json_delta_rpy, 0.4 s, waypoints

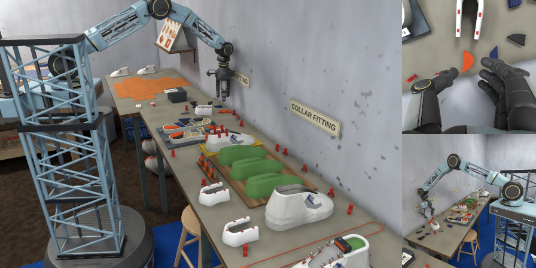R 428 -752 109, 0 0 -100, 100 -1 0, 47, tips 0 -36 176, 30 34 178, 0 34 178, -30 34 178. Base. Camera -1347 -595 717, 90 -1 -44, -2 -100 -3

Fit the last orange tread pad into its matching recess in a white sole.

{"arm": {"position": {"x": -2.9, "y": -0.9, "z": -86.6}, "rotation": {"roll": 0.1, "pitch": 0.0, "yaw": 1.9}, "thumb": {"thumb_x": 0.0, "thumb_y": -0.3, "thumb_z": -0.5}, "index": {"index_x": 0.0, "index_y": 0.1, "index_z": -0.1}, "middle": {"middle_x": 0.0, "middle_y": 0.1, "middle_z": -0.1}, "ring": {"ring_x": 0.0, "ring_y": 0.1, "ring_z": -0.1}}}
